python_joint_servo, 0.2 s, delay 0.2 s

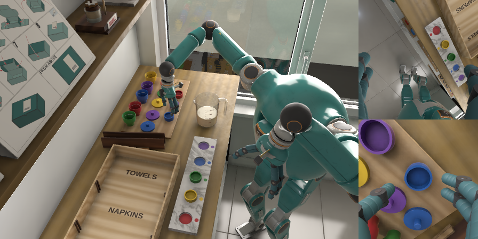R joints 79 114 -75 114 104 -71 -75, 358 -484 80, 0 -1 -100, -6 100 -1, 65, tips 0 -42 145, 12 40 146, -12 40 147. L joints 117 74 -46 87 -71 114 -28, 470 248 412, 21 -20 -96, 16 -96 23, 126, tips 0 75 145, 12 -74 147, -12 -74 147. Torso joints 445. Base. Camera 939 663 1170, -36 -65 -67, -86 51 -3
right.servo_j([1.379, 1.996, -1.314, 1.990, 1.807, -1.248, -1.309])
right.gripper.move(0.065)
right.move_thumb(0.000, -0.042, 0.145)
right.move_index(0.012, 0.040, 0.146)
right.move_middle(-0.012, 0.040, 0.147)
left.servo_j([2.041, 1.297, -0.800, 1.526, -1.234, 1.993, -0.492])
left.gripper.move(0.126)
left.move_thumb(0.000, 0.075, 0.145)
left.move_index(0.012, -0.074, 0.147)
left.move_middle(-0.012, -0.074, 0.147)
torso.move(0.445)
base.move(0.000, 0.000, 0.000)

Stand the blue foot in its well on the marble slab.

right.servo_j([1.317, 1.942, -1.352, 1.979, 1.751, -1.153, -1.282])
right.gripper.move(0.051)
right.move_thumb(0.000, -0.034, 0.145)
right.move_index(0.012, 0.033, 0.146)
right.move_middle(-0.012, 0.033, 0.147)
